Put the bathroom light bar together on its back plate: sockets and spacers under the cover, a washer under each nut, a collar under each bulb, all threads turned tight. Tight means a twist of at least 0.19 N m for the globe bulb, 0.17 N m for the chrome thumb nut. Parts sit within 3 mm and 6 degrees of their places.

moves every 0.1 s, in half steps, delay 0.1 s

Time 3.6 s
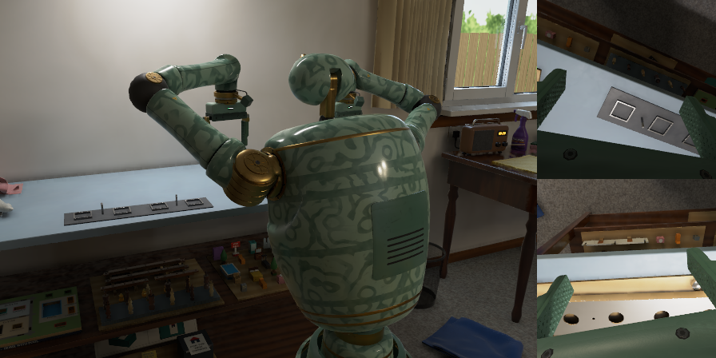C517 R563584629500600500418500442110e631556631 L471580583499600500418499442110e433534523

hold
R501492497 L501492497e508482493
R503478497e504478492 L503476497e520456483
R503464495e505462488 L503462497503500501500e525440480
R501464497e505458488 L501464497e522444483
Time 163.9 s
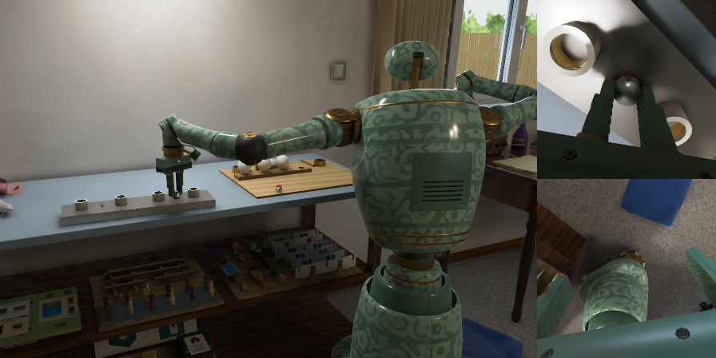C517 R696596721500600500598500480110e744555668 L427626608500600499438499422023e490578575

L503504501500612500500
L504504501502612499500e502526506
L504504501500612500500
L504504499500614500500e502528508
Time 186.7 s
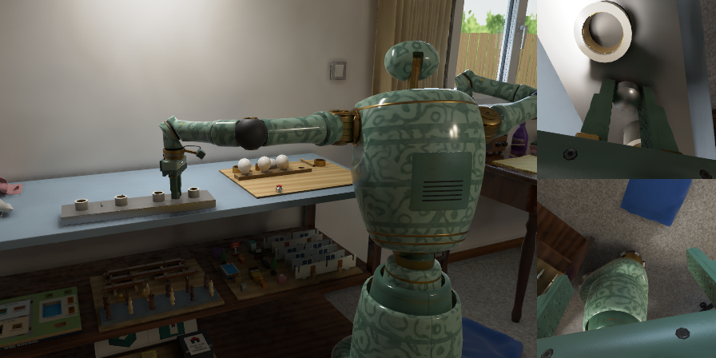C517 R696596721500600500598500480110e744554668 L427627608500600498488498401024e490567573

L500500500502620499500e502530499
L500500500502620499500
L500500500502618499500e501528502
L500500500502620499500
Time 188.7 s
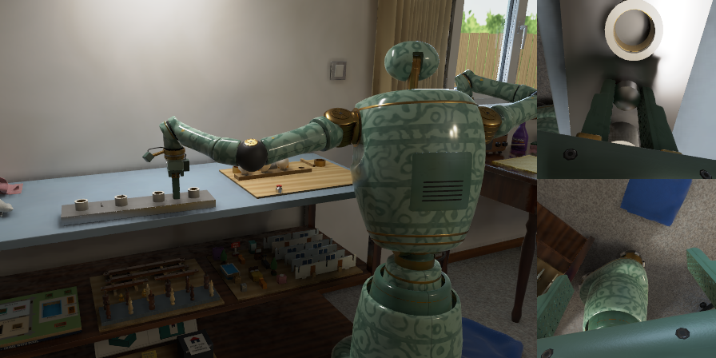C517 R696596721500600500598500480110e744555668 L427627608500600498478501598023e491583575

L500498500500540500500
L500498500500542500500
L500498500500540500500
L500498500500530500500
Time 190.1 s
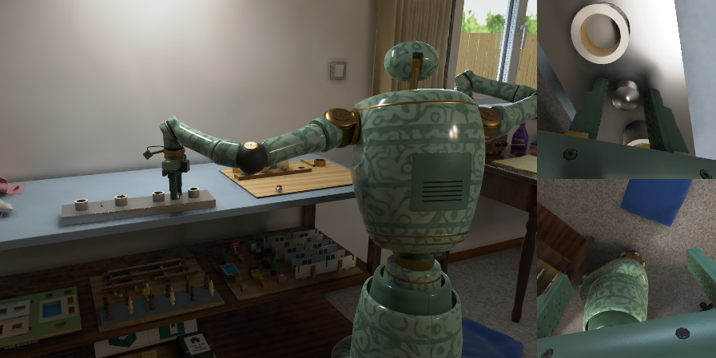C517 R696596721500600500598500480110e744555668 L427627608500600498513502599036e491585575

hold
hold
hold
L500490500
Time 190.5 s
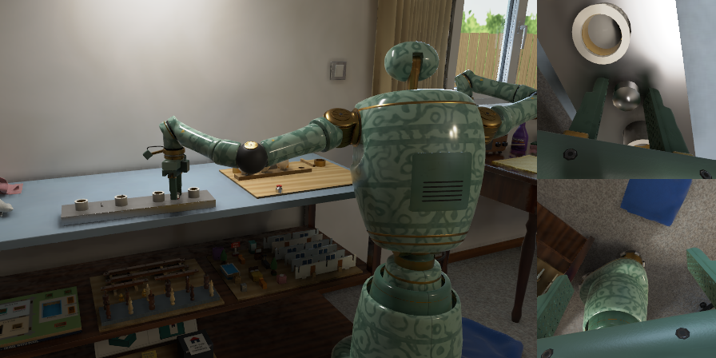C517 R696596721500600500598500480110e744555669 L427627608500600498513502599036e490585576

L500478500
L502462499
L502450499
L500454500e495484504
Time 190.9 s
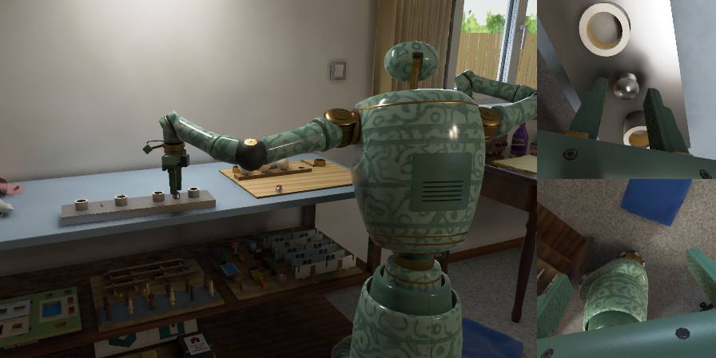C517 R696596721500600500598500480110e744555669 L427622608500600498513502599036e490583575

L500468500
L499484498
L499494498
L500498500
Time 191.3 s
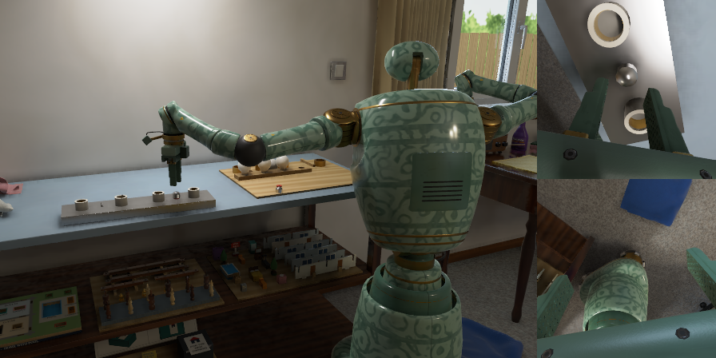C517 R696596721500600500598500480110e744555668 L427616608500600498513502599036e489580576

hold
hold
B498504503
B495510508
B491517514
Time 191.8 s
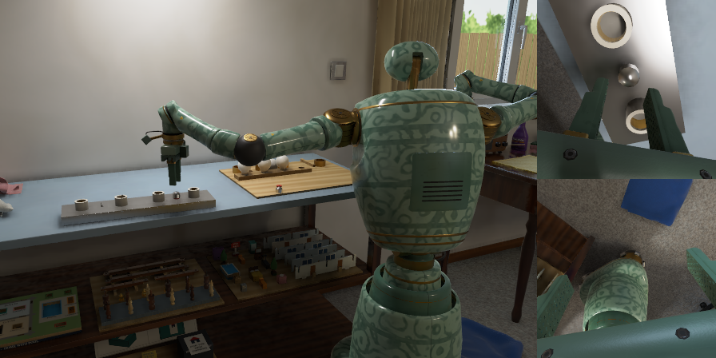C517 R695596721499600500598501481110e743555668 L427615606500600498512502599036e489580575

B488524519
B485530524
B482535527
B479539531
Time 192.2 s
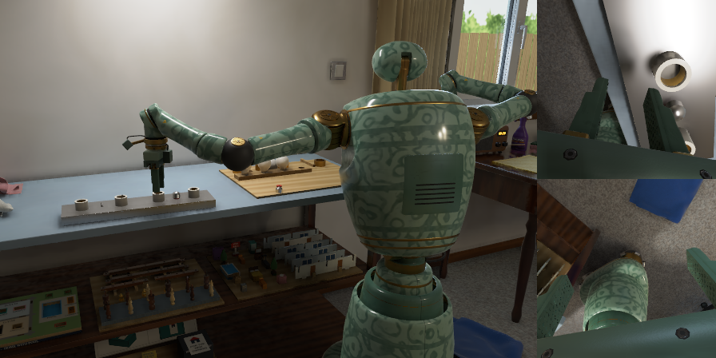C517 R676596718500600500599500487110e730555669 L416616587500600498506502600036e481580562

B478541533
B478542534
B478542533
B478540532
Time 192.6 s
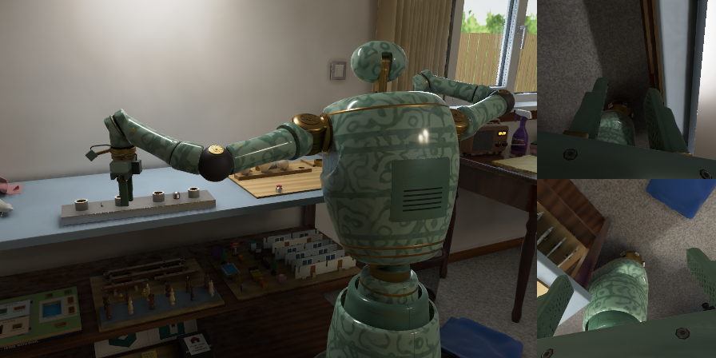C517 R648596710500600500600500497110e707555667 L401616554500600498496502600036e469580536

B479538531
B482535528
B485530524
B488524519
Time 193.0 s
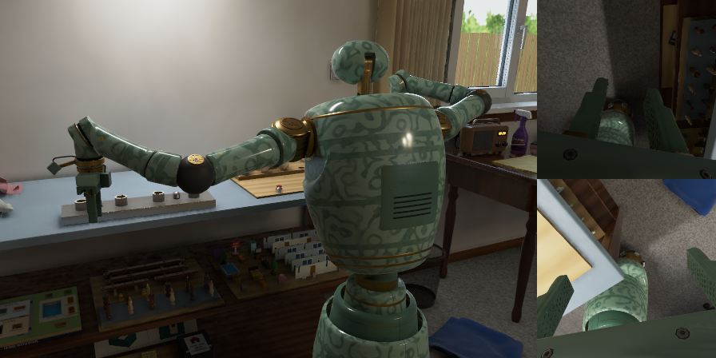C517 R623596701500600500600500506110e685555663 L391616524500600498487502599036e460580511

B491518514
B494511509
hold
hold
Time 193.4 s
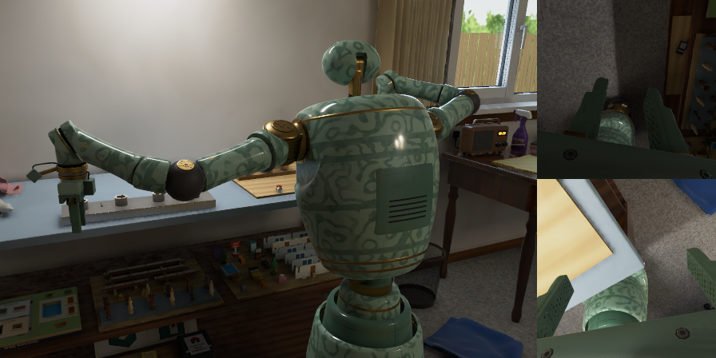C517 R613596697500600500600500509110e674555661 L388616511501600498483502599036e457580499

hold
hold
hold
hold
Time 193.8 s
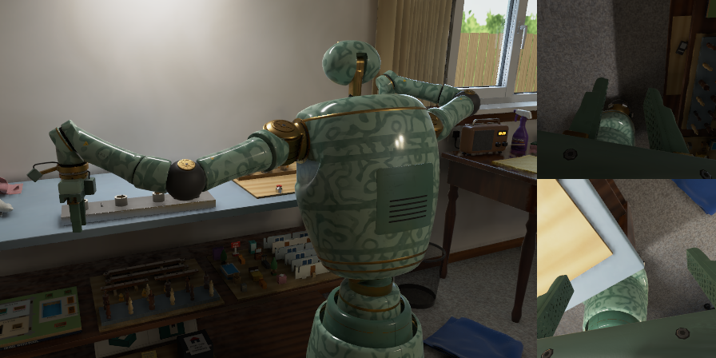C517 R613596697500600500600500509110e674555661 L388616511500600498483502599036e457580499

hold
L509500514500500500503
L516500533
L532498561500498500500
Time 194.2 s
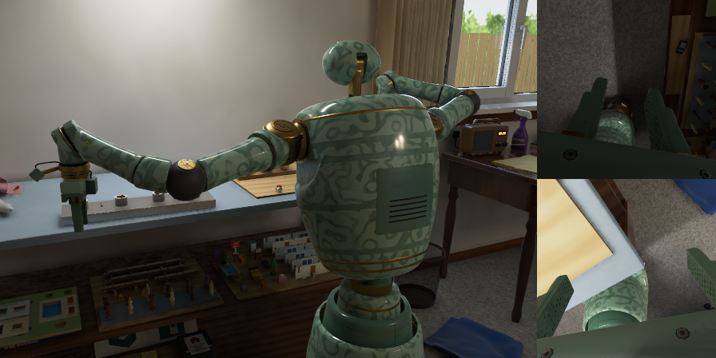C517 R613596697500600500600500509110e674555661 L389616514500600498483502599039e457580498

L544498587
L554500605499496498500e505488494
L558500612501492497500e493486504
L559500614502492499500e487484510
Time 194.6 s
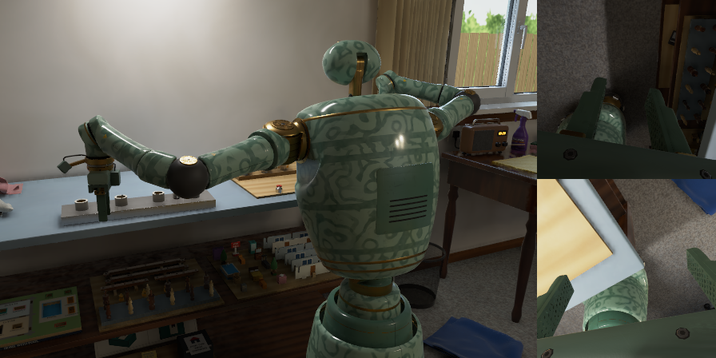C517 R613596697500600500600500509110e674555661 L399616533500600498481502598039e459577496

L561500615502492499500e480482517
L562498613501492497500e472480525
L564498612501490497500e466482534
L566500609502490499500e463486541
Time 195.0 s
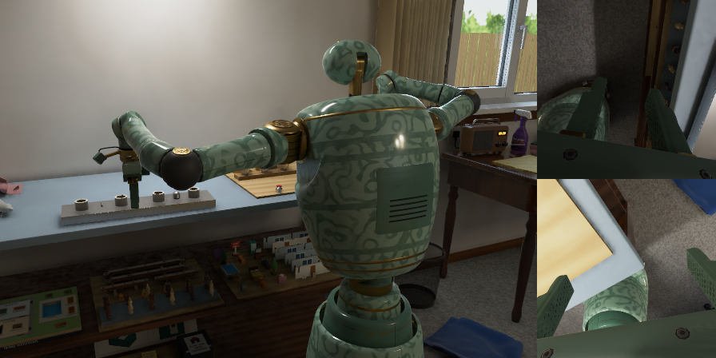C517 R613596697500600500600500509110e674554661 L412616557500600498475502597039e455574500

L570500610502492499500e459484550
L573498607502492499500e456484560
L575500606501492497500e454488569
L577498606502492499500e453490578
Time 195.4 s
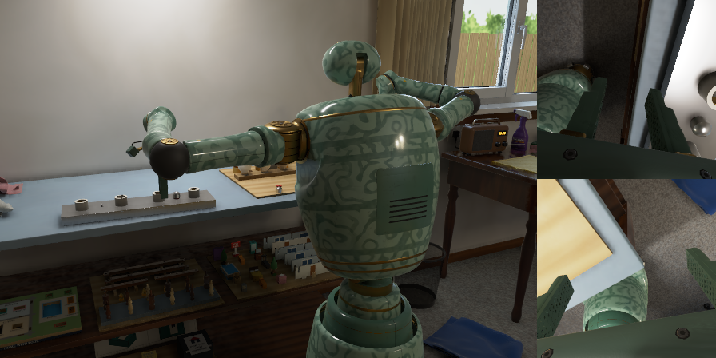C517 R613596697500600500600500509110e674555661 L427616580500600498468502595039e446570510

L578498601502492499500
L582498600502492499500
L583500598502490499500
L587500597502490499500
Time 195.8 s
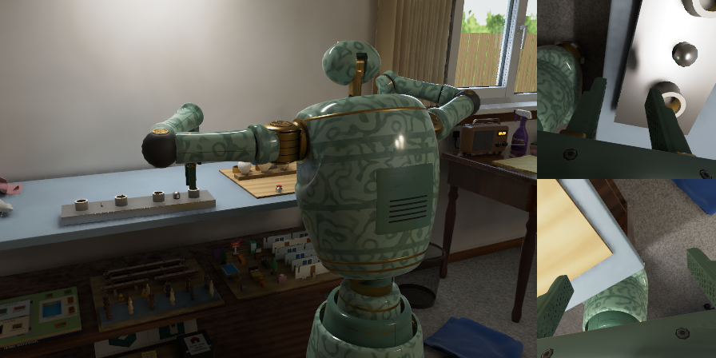C517 R613596697500600500600500509110e674555661 L443616602500600499462501593039e437568528

L590498593500492500500
L593498590499492498500e488488623
L593500588501492497500e500484620
L594498586502492499500
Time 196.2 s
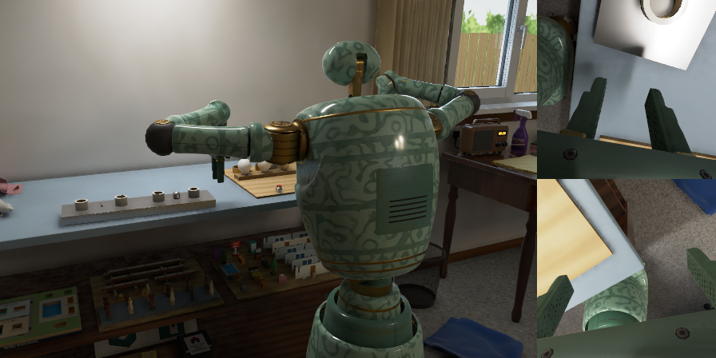C517 R613596697500600500600500509110e674555661 L460616619500600498457501590039e432567554

L598498585502492499500
L600500584502492499500
L599500582502492499500
L598502580502492499500
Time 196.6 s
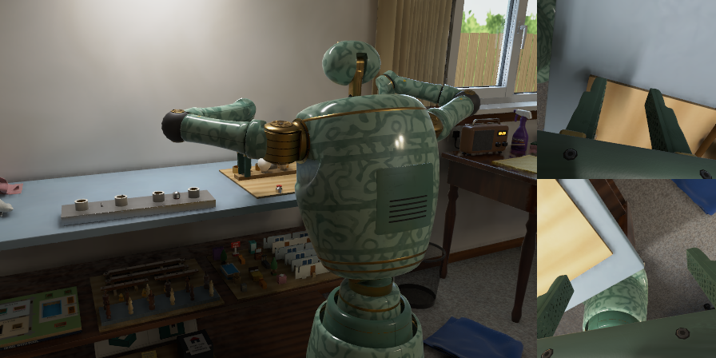C517 R613596697500600500600500509110e674555661 L483617640500600499451501587039e437563580

L600508578502492499500
L597522575502494499500
L588534569502496499500
L564542549
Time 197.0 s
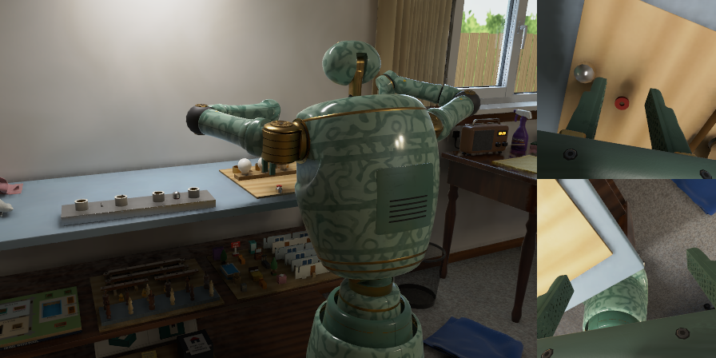C517 R613596697500600500600500509110e674555661 L504620656500600499447501585039e450562604

L536542527
L514530510
L503514503
hold
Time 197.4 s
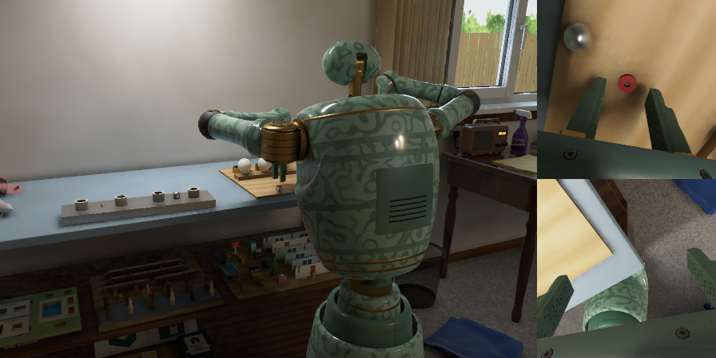C517 R613596697500600500600500510110e674555661 L511627661500600499446501584039e458568612

hold
hold
L500510500
L501518502
L500522500503500501500
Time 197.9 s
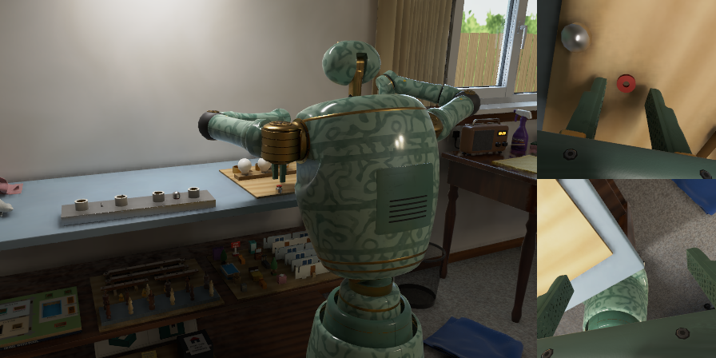C517 R613596697500600500600500509110e674555661 L511629661500600500446500584039e458568612

L500522500
L500516500
hold
hold
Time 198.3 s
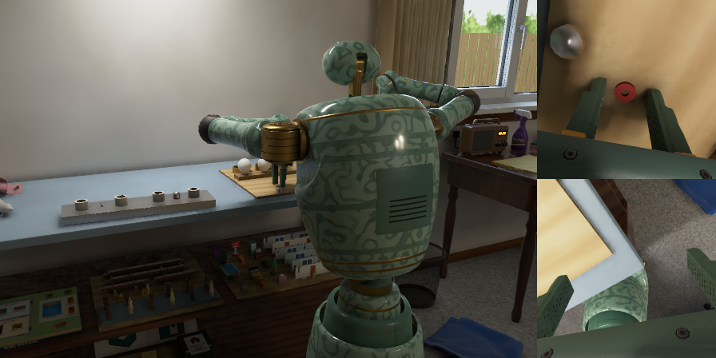C517 R613596697500600500600500509110e674555661 L511633662500600501446499584039e458572613

L501500497500500500461
hold
hold
L500498500
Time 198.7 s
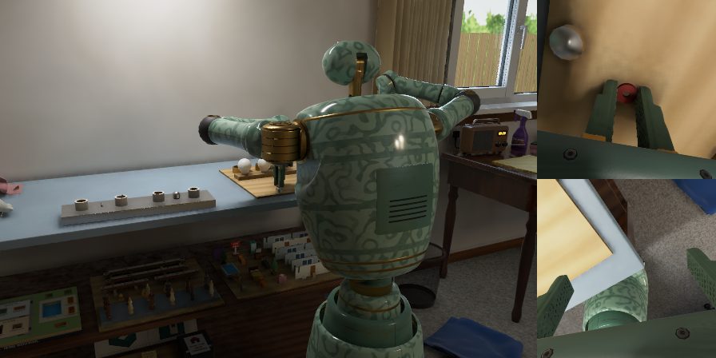C517 R613596697500600500600500509110e674555661 L511634662500600500446499584019e458572613

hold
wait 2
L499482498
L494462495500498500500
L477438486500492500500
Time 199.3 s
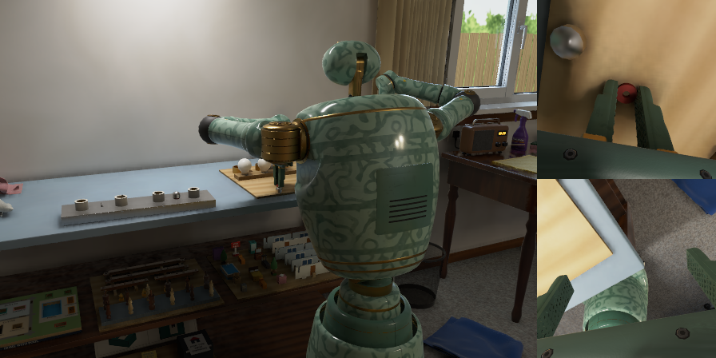C517 R613596697500600500600500509110e674555661 L511632662500600501446499584019e458571613

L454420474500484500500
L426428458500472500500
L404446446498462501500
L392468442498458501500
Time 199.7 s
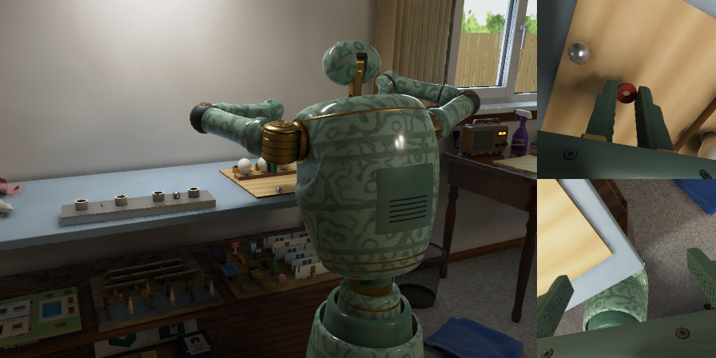C517 R613596697500600500600500509110e674555661 L502618657500600501436499577019e451560604

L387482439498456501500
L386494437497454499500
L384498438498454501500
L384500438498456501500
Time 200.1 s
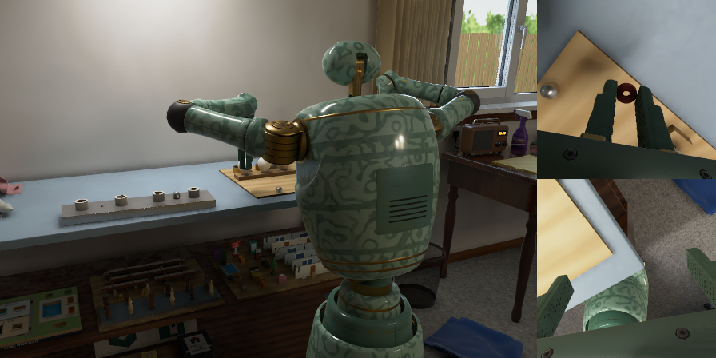C517 R613596697500600500600500509110e674555661 L478613644500600501415500553019e439557583

L384500438498456501500
L386500437498454501500
L386500437498454501500
L384500438500456500500
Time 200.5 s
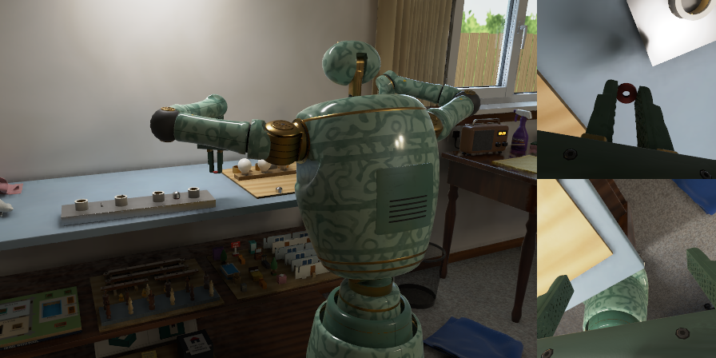C517 R613596697500600500600500509110e674555661 L454613631500600500403500522019e433560561

L382500438501456502500
L384500438499456503500
L386500437498454501500
L384500438498454501500
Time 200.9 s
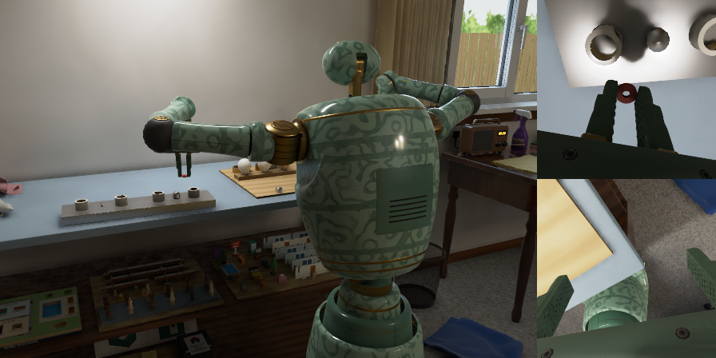C517 R613596697500600500600500509110e674555661 L429613618500600501401500490019e433564545

L384500438501456502500
L386502437501456502500
L384502438498456501500
L384504438498458501500
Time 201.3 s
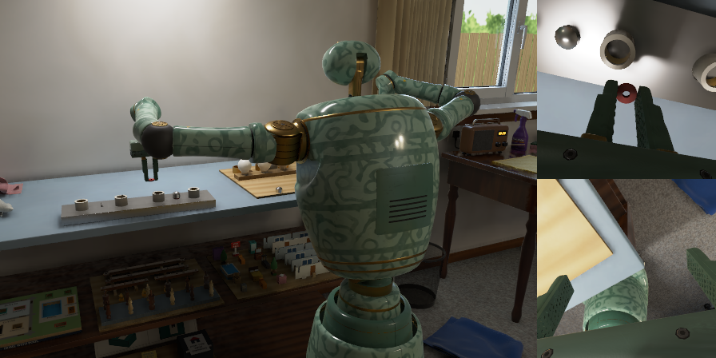C517 R613596697500600500600500509110e674555661 L405613605501600501409501458019e434566538

L387508439499460503500
L394514443499470503500
L407520449499482503500
L437532467e496498533
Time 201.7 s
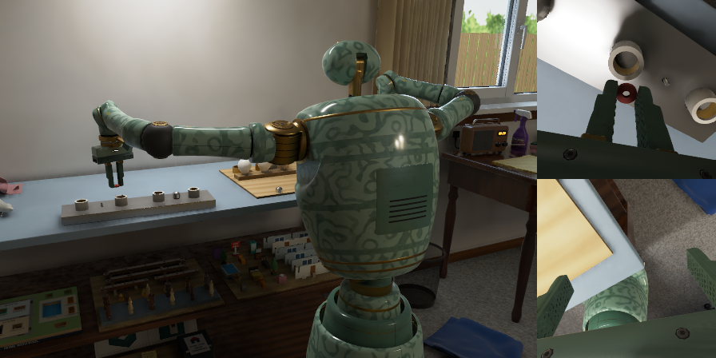C517 R613596697500600500600500509110e674555661 L381615592501600500424501435019e433566542

L470538484
L490526495
L497512499501500502500
L499504498
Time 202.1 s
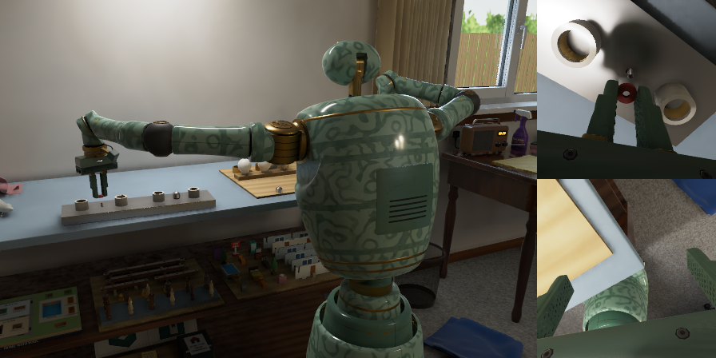C517 R613596697500600500600500509110e674555661 L373621587500600500426500432018e433566547

L501504497
hold
L500500500
hold
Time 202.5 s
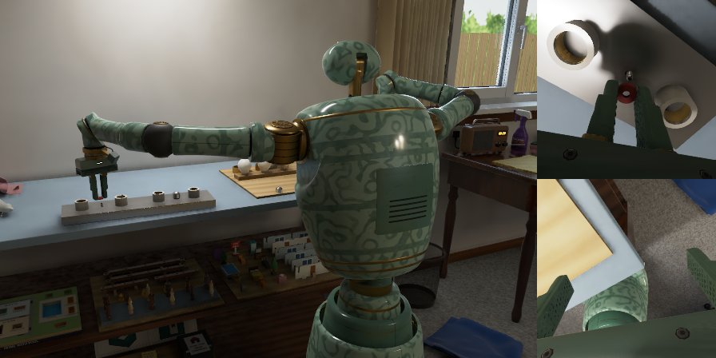C517 R613596697500600500600500509110e674555661 L373622587500600500427500432018e433567546

hold
hold
L503502497
L506504494
L507504489498500501500
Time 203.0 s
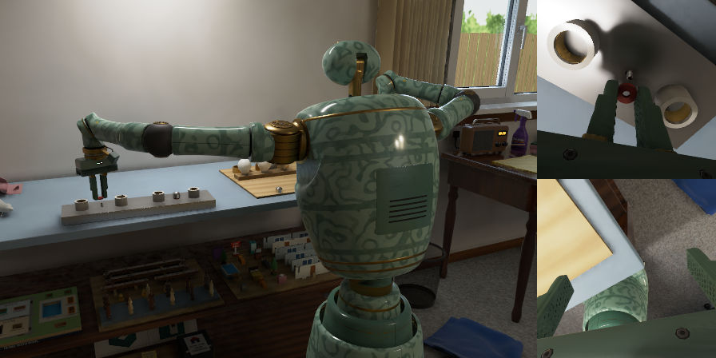C517 R613596697500600500600500509110e674555661 L373623587500600500427500432018e433567546

L505506490
L505508494
L503508497
L501510497
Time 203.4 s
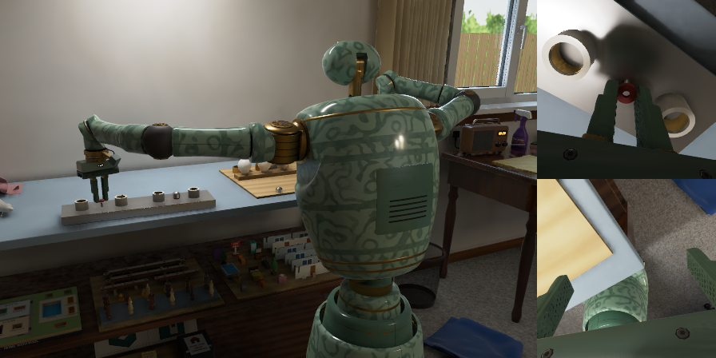C517 R613596697500600500600500509110e674555661 L374624586500600499427499432018e433567544

L501510497
L499512498
L500512500
L500510500
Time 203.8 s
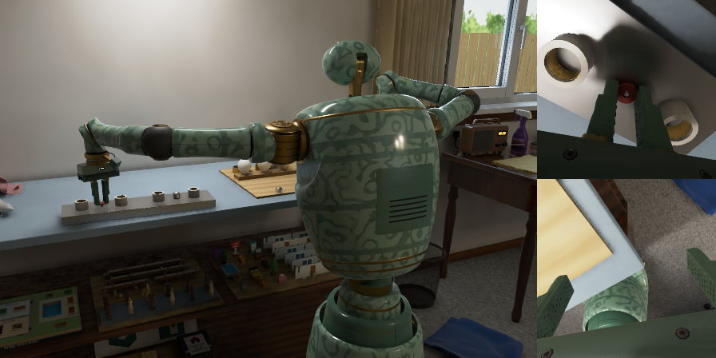C517 R613596697500600500600500509110e674555661 L374627585500600499427499432018e433568544

L500508500
hold
hold
L500500500500500500514
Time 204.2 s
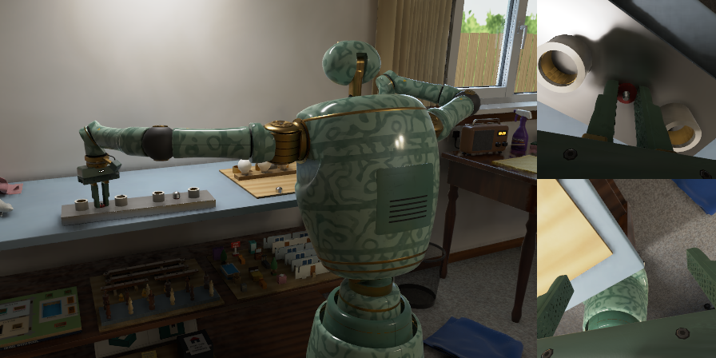C517 R613596697500600500600500509110e674555661 L374628585500600499426499432018e433568544

hold
hold
hold
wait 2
L501482497
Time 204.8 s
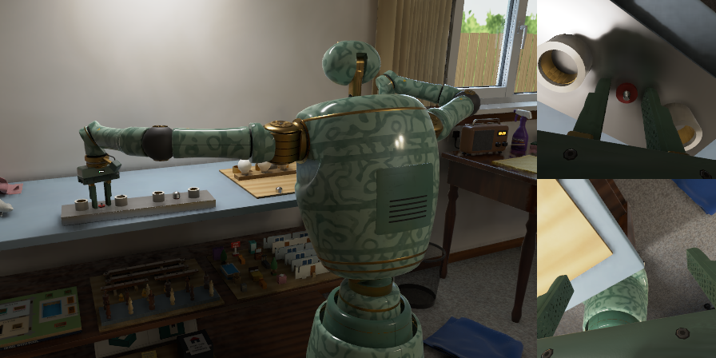C517 R613596697500600500600500509110e674555661 L374628585500600499426499432032e433568544

L504462499
L514434504
L528418510
L558432524
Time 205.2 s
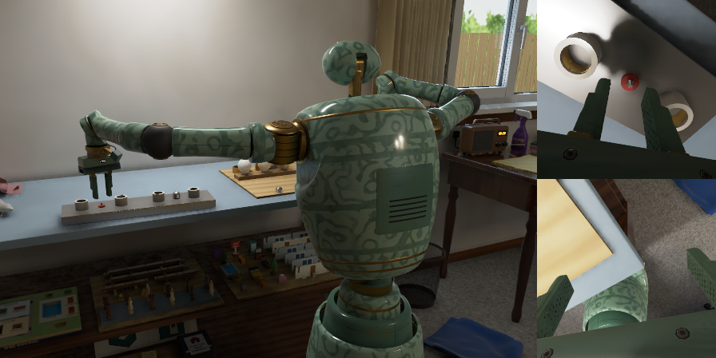C517 R613596697500600500600500509110e674555661 L375621586500600499427499432032e433567542

L587460538497500499511
L608484544
L618496549
L623500552
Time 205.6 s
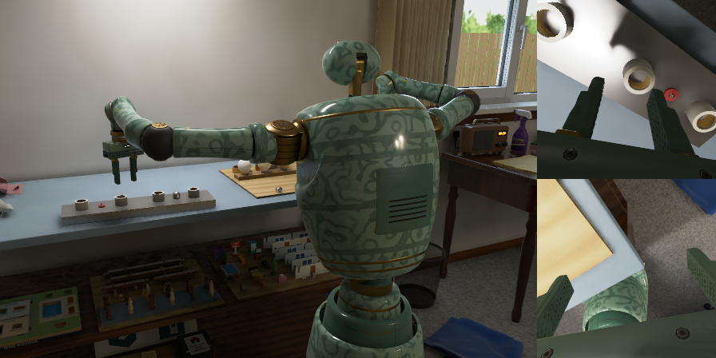C517 R613596697500600500600500509110e674555661 L395611594499600498427498432043e435566536

L623500552
L623500552
L625500551e495490523
L625500551e491482532
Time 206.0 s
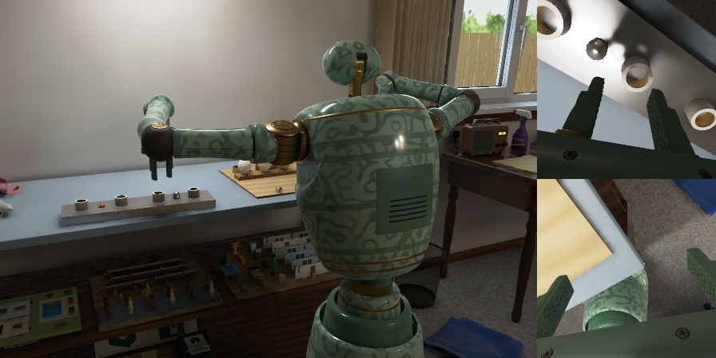C517 R613596697500600500600500509110e674555661 L417611604498600499427498432043e435566535

L625500551
L623500552
L623500552
L623500552
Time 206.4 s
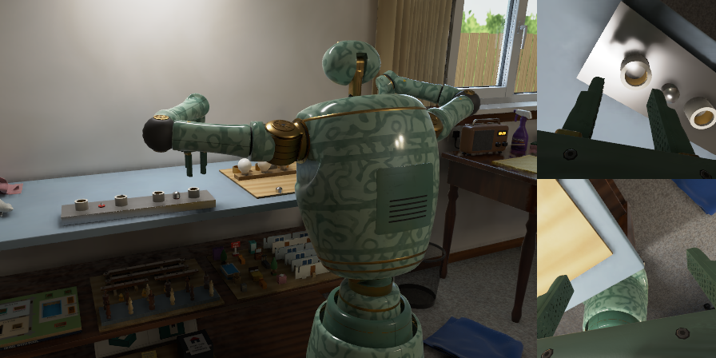C517 R613596697500600500600500509110e674555661 L446611617498600499427498432043e433562545

L623502552
L623502552
L622500550e520466603
L624500549e533462611
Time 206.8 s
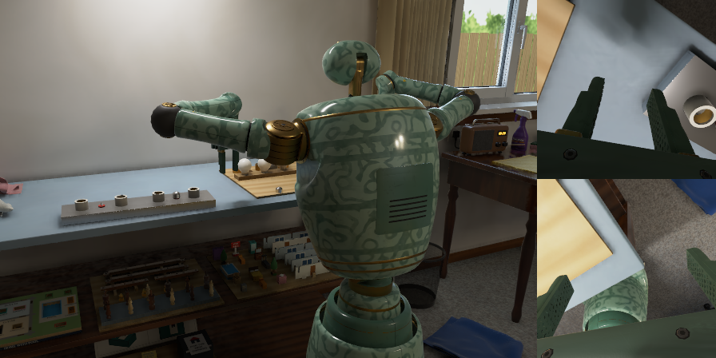C517 R613596697500600500600500509110e674555661 L472611628499600499427498432043e434557564

L625500551e542470615
L623502552
L618508549
L598532539
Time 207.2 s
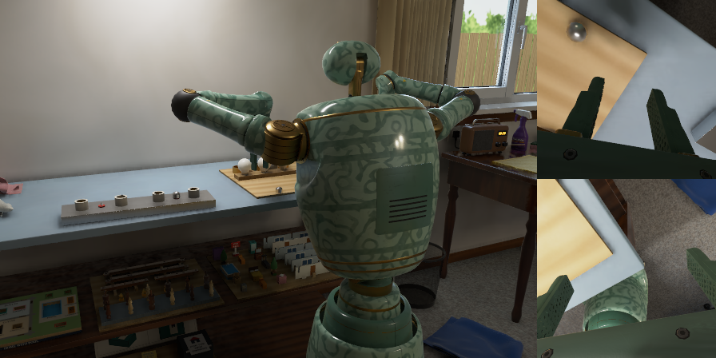C517 R613596697500600500600500509110e674555661 L494611638499600499427498432043e443550588

L574558529
L543568516
L519560507
L506538500
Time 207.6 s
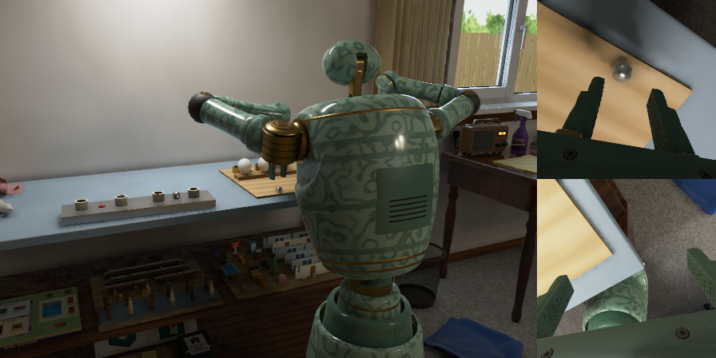C517 R613596697500600500600500510110e674555661 L510623645499600499426499432043e452553604

L502518499
hold
hold
hold
